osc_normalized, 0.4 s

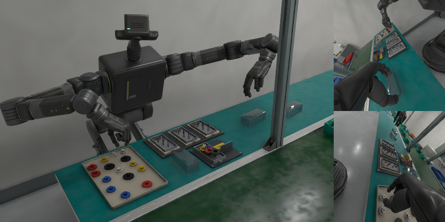R 417 -235 45, 0 0 -100, 45 89 0, 9, tips 15 30 124, 15 64 126, 6 44 74, -10 40 66, -22 39 59. L 502 380 121, 0 0 -100, -17 99 0, 59, tips 15 -10 125, 24 -84 125, 6 -84 125, -10 -40 66, -21 -39 60. Base. Camera 1400 -604 661, -78 46 -43, 54 84 -7

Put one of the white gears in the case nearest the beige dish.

[0.002, 0.003, -0.134, 0.000, 0.000, 0.000, 0.81, 0.000, 0.000, 0.000, 0.000, 0.000, 0.000, 0.000, 0.000, 0.000, 0.000, 0.000, 0.000, 0.000, 0.000, 0.000, 0.000, 0.000, 0.000, 0.000, 0.000, 0.000, -0.25, 0.000, 0.000, 0.000, 0.000, 0.000, 0.000, 0.000, 0.000, 0.000, 0.000, 0.000, 0.000, 0.000, 0.000, 0.000, 0.000, 0.000, 0.000]
